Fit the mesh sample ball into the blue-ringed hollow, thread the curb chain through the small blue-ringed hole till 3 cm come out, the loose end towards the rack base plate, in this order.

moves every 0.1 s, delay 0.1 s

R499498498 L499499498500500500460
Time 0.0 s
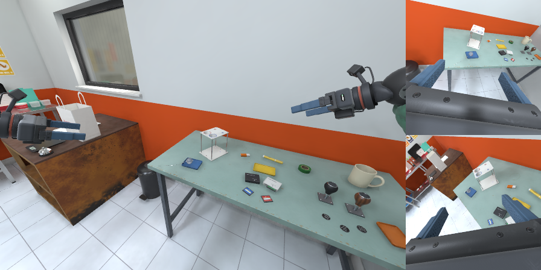C526 R583538371441548565580526553110e679608286 L399552364566540563569498428110e325620249

L501501501499498500460
L503504505497495500460
R500499499 L507508511493490499460
L511513516489485499460
L514517522485481500479
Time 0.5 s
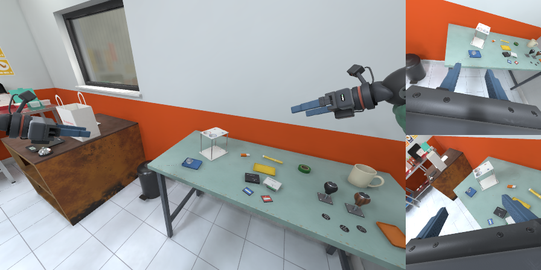C526 R583538371441548565580527553110e679608286 L401555367560545566576492436040e325618251

L517521526482477500500
L519523528481475499500
L519524528480473499500e519491551
L519524528480473499500
L519524526481474500500
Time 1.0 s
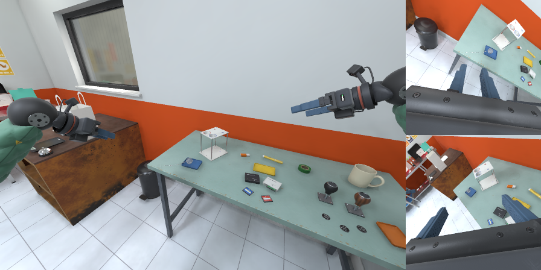C526 R583538371441548565580527553110e679608286 L410568382532567567595476479029e329611269

L520524526480474500500
L520524525481474499500
R499498498 L522526526482473498500e524478544
L523530527483472496500e515465536
L522532527486471494500e514466531
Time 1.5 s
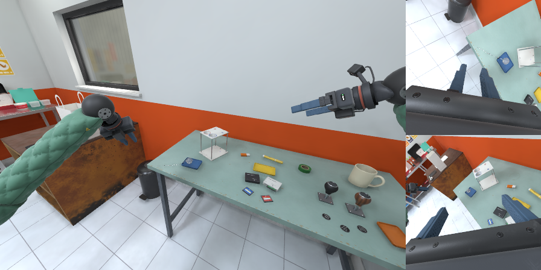C526 R583538371441548565580527553110e679608286 L421582396505587549591476534029e343605294

L523537528489471492500e518477529
R499498498 L524539528492472491500e523494526
L523540527496473490500e528511523
L523541526499474490500
L522542526500475490500
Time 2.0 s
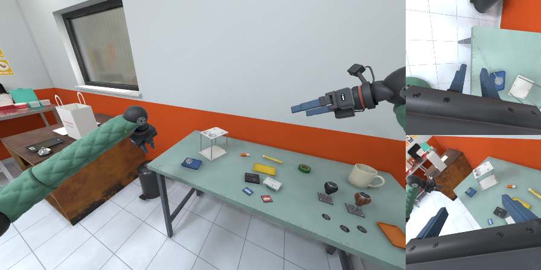C526 R583538371441548565580527553110e679607286 L434603412498594534558473577029e352596308

L520539524501477490500
L517533520502480492500
L512523514502485494500
L509516509501490495500
L504507505501495497500
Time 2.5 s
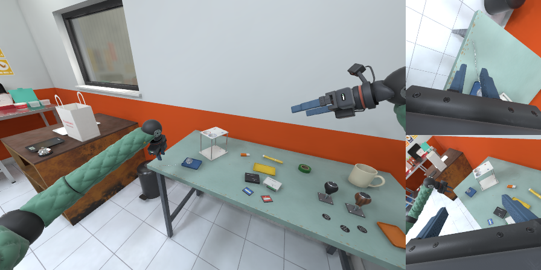C526 R583538370441548565580527553110e679607286 L443620423499594535523467591029e365609313

hold
hold
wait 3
L499497498
hold
hold
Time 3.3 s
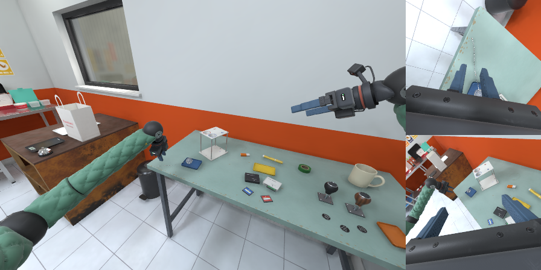C526 R582538370441548565580527553110e679607286 L443622424500594535520466592029e366611313

hold
L500501500498500500500
L501505502496500500500
L503510505493500500500
L504514507490499500500
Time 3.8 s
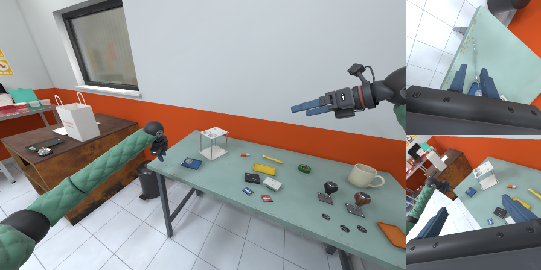C526 R583538370441548565580527553110e679607286 L444623424500595531520469593029e367611314

L506518509487499500500
L507521511485500500500
L507521511486500500500
L506519509488500500500
L504518506491500500500
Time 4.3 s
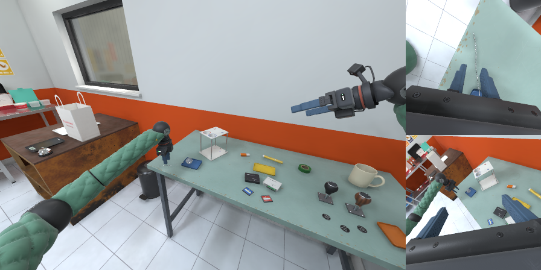C526 R582538370441548565580527553110e678607285 L447634430500600508519493598029e379609322

L502518504494500500500
L500515501
L500511499
L500507499
L500504499
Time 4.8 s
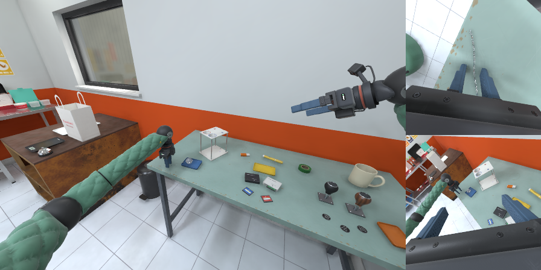C526 R582538370441548565580527553110e678607286 L448643432500600500519500598029e384610325

hold
hold
L500501499500500500471
hold
hold
hold
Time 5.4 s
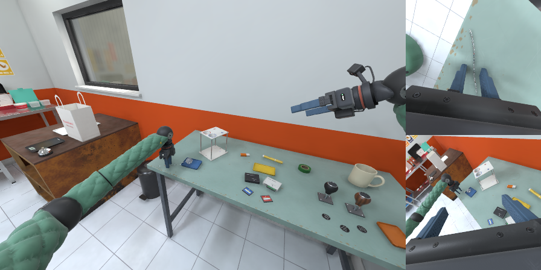C526 R582538370441548565580527553110e678607286 L448643432499600500519500598017e385611325

L499501499
hold
hold
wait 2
L502498500
L505494500501502500500
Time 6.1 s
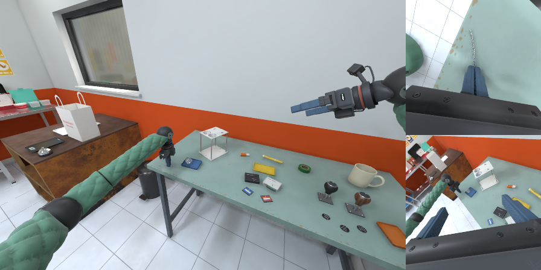C526 R582538370441548565580527553110e678607286 L448643432500600500519500598001e385611325

L511487502502505500500
L515479503504507500500
L520473503505511500500
L523469504506514500500
L526466506507516500500
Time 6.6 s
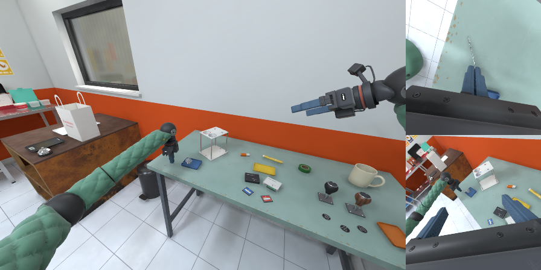C526 R582538370441548565580527553110e678607285 L455636433500600505529496595001e387607327

L529464506508517500500
L528462506508517501500
L527458506508517501500e516482512
L524457505508517501500
L521458504508517501500
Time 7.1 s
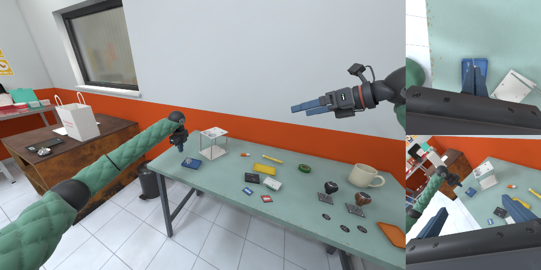C526 R582538370441548565580527553110e678607286 L469617437502598518557484581001e391597333

L517456505507516502500
L516454506506516502500
L517453507505516503500
L517453507504517504500
L518451508503518504500
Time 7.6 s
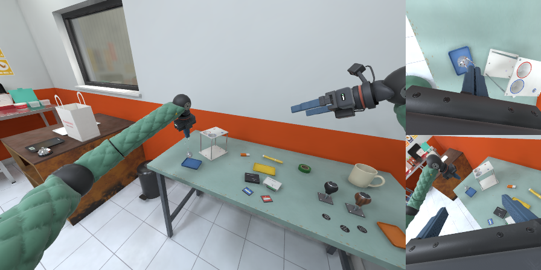C526 R582538370441548565580527553110e678607286 L479595441505596528578479558001e395584338

L519452509503517504500
L523451511503518504500
L525456512502518505500
L529464514502518505500
L533472516503519505500e547476510
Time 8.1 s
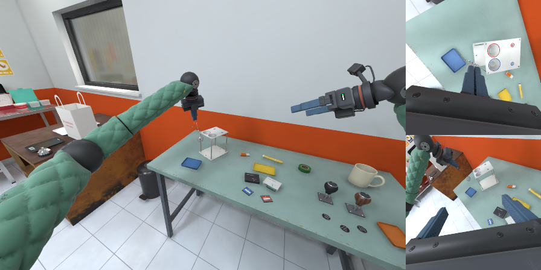C526 R582538370441548565580527553110e678607286 L490571447507595530594484529001e407564343

L534481517503518504500e549481509
L533487517503517504500
L529493515503514503500
L525498512503511502500
L519499509502508501500
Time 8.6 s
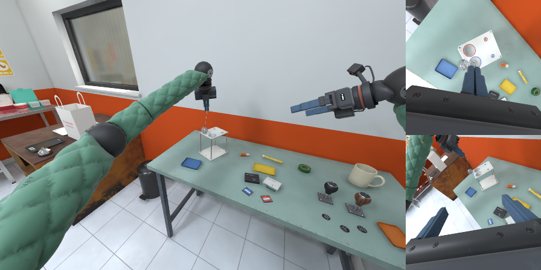C526 R582538370441548565580527553110e678607285 L508562456509594532600491497001e426553346

L513499506501505501500
L508500503
L505499501
hold
hold
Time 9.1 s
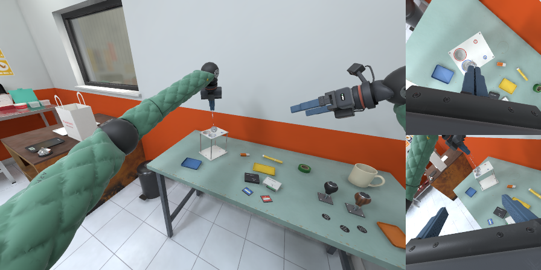C526 R582538370441548565580527553110e678607285 L515562460510594532599493489001e435550347

hold
hold
hold
hold
hold
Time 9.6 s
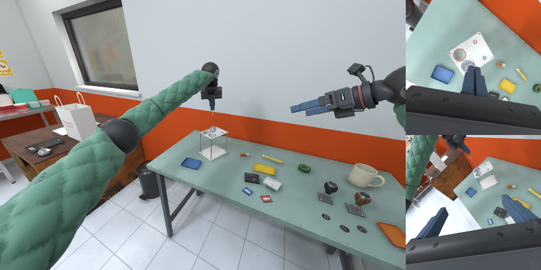C526 R582538370441548565580527553110e678607285 L515562460510594532599493489001e435550347

L499498497
hold
hold
hold
hold
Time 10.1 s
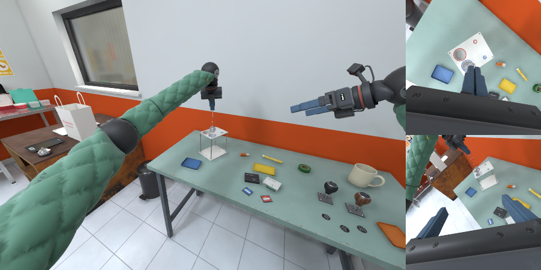C526 R582538370441548565580527553110e678607285 L515562460510594532599493489001e435550347

hold
hold
hold
hold
hold
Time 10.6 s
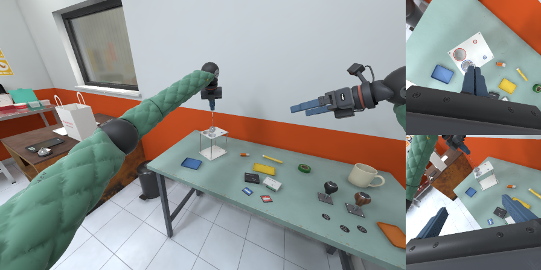C526 R582538370441548565580527553110e678607285 L515562460510594532599493489001e435550347

hold
hold
hold
hold
L499500498
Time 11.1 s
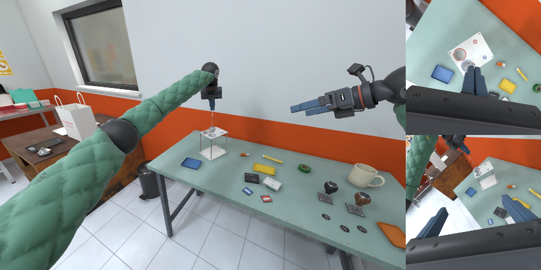C526 R582538370441548565580527553110e678607285 L515562460510594532599493489001e435550347

L500501498
L500503497
L500506497
L499509497
L499510497
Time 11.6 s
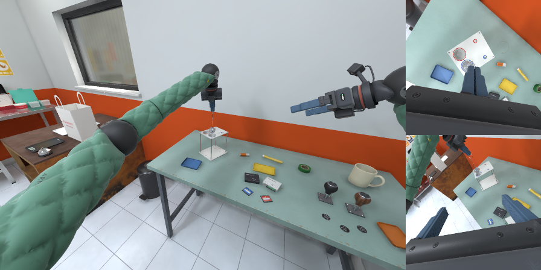C526 R582538370441548565580527553110e678607285 L515564460510594532599493489001e434552347

L499510497
L500511498
L502511498
L504511499
L508510501
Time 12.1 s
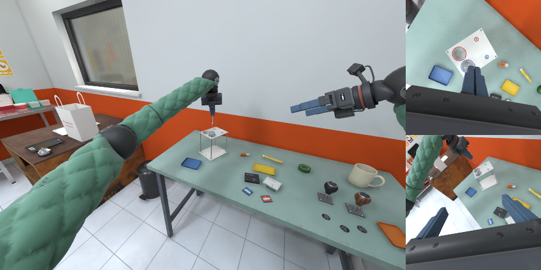C526 R582538370441548565580527553110e678607285 L515571459510594532599493489001e433556347

L512511502500501499500
L517511502
L518511504
L519509504
L519510503
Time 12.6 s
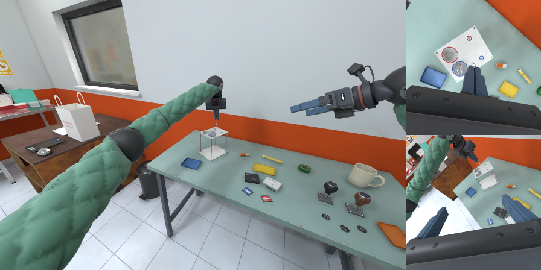C526 R582538370441548565580527553110e678607285 L523578461511594532599492488001e440558347

L516509502
L513509502
L507508501
L504508499
L501507499
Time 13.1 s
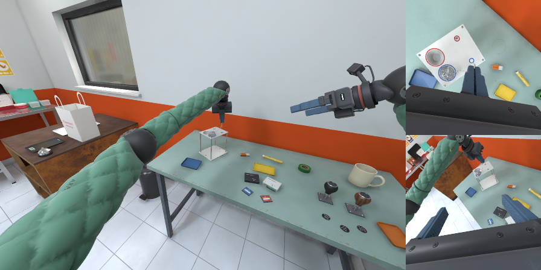C526 R582538370441548565580527553110e678607285 L531584464511594532599492488001e449559347

L500505498
L500502498
L499501498
hold
hold
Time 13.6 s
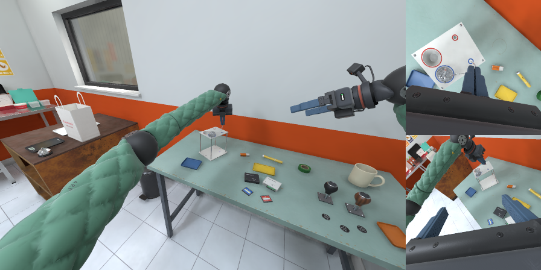C526 R582538370441548565580527553110e678607285 L531587464511594532599492488001e449561347

hold
hold
hold
hold
hold
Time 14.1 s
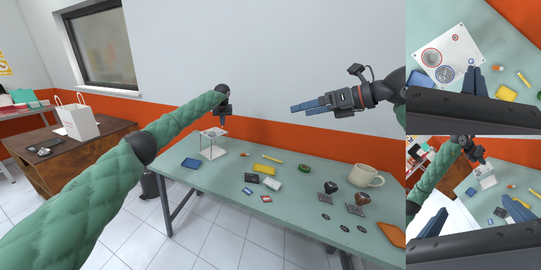C526 R582538370441548565580527553110e678607285 L531587464511594532599492488001e449561347

hold
hold
hold
hold
hold
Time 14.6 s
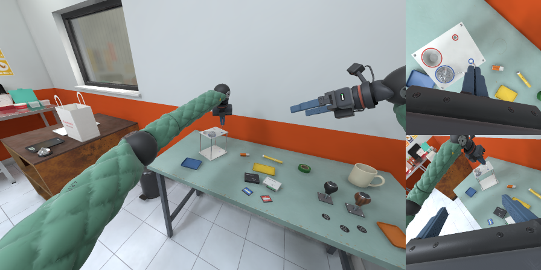C526 R582538370441548565580527553110e678607285 L531587464511594532599492488001e449561347

hold
L500500498
L500501498
L500502499
L499502499
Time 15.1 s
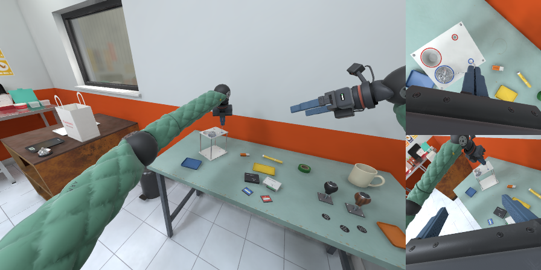C526 R582538370441548565580527553110e678607286 L531588464511594532599492488001e449561347

L499505498
L499507498
L499510498
L499512498
L499514498e513513498
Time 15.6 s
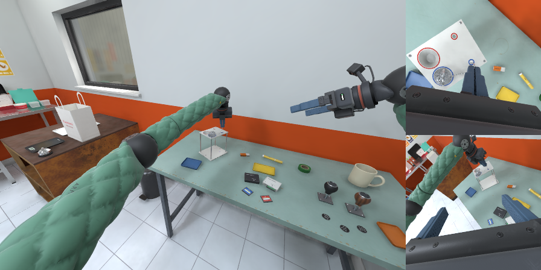C526 R582538370441548565580527553110e678607286 L531592464511594532599492488001e449563347

L500515498
L500514498
L499510498
L499505498
hold
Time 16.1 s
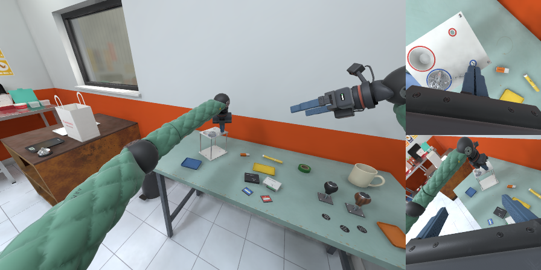C526 R582538370441548565580527553110e678607285 L531600464511594532599492488001e448569347

hold
hold
hold
hold
hold
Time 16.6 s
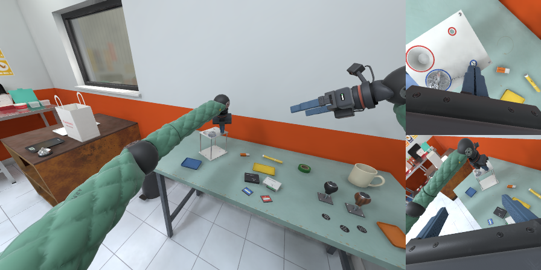C526 R582538370441548565580527553110e678607286 L532600464511594532599492488001e448569347

hold
hold
hold
hold
hold
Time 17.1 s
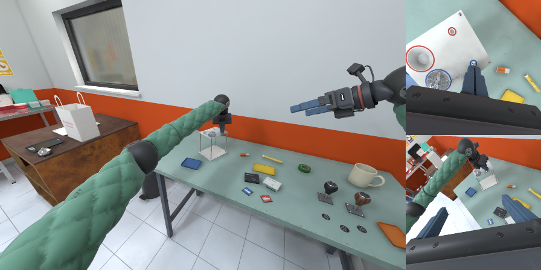C526 R582538370441548565580527553110e678607285 L532600464511594532599492488001e448569347

hold
hold
hold
hold
hold
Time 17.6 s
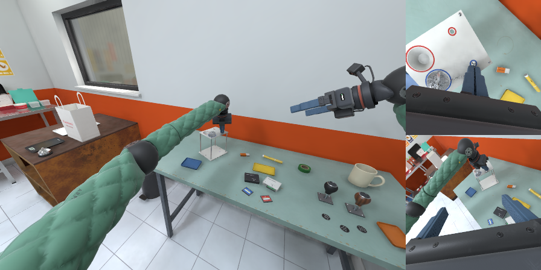C526 R582538370441548565580527553110e678607285 L532600464511594532599492488001e448569347

hold
L499498498500500499540
L499498498500500499540
L499498498500500500540
L500498498500500500540
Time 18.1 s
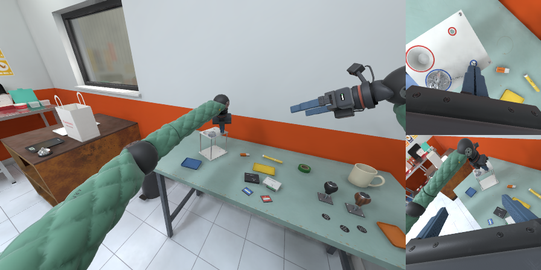C526 R582538370441548565580527553110e678607285 L531600464512594532599492488005e448569347

L500498498501500500523
L499498498
L498498498500500500500
hold
L500496498
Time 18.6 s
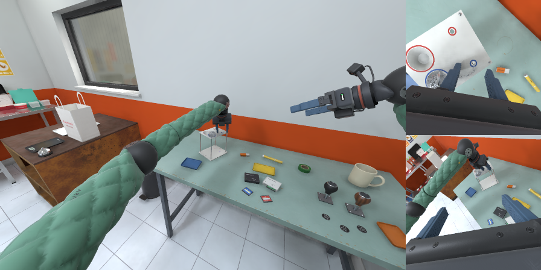C526 R582538370441548565580527553110e678607286 L531600464512594532599492488049e448570347

L500490498
L499482498
L498473496
L497466492
L495459486501500499500
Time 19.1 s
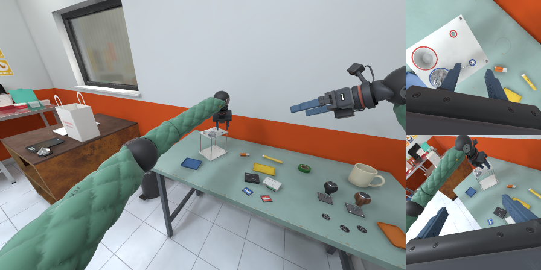C526 R582538370441548565580527553110e678607285 L531594463512594532599492488049e448566347

L493458482
L493462481501499499500
L495471484501499499500
L496481489
L497487493
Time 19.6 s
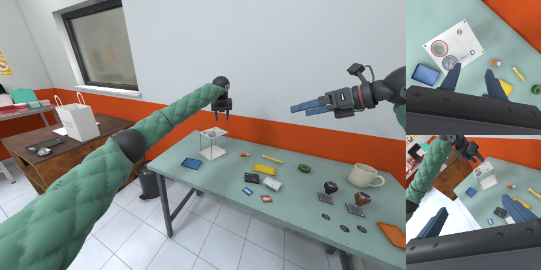C526 R582538370441548565580527553110e678607286 L529576456512593534599491489049e439559348

hold
hold
hold
hold
hold
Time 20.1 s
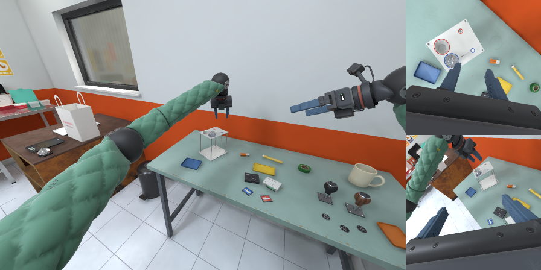C526 R582538370441548565580527553110e678607285 L528573455513593534599491489049e438558347

hold
hold
hold
hold
hold
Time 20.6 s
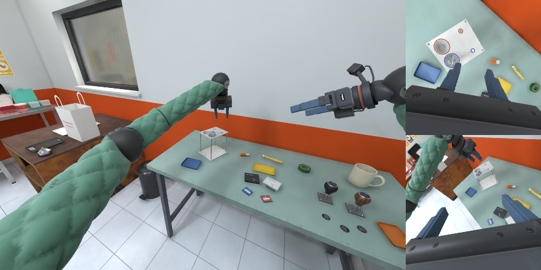C526 R582538370441548565580527553110e678607286 L528573455513593534599491489049e438558347

hold
hold
hold
hold
hold
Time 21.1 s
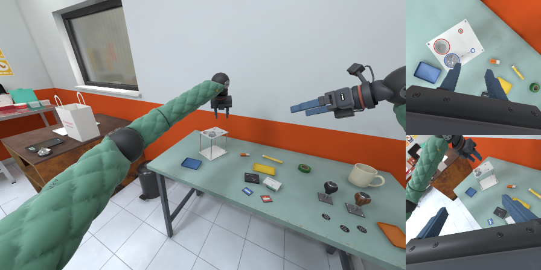C526 R582538370441548565580527553110e678607286 L528573455513593534599491489049e438558347

done
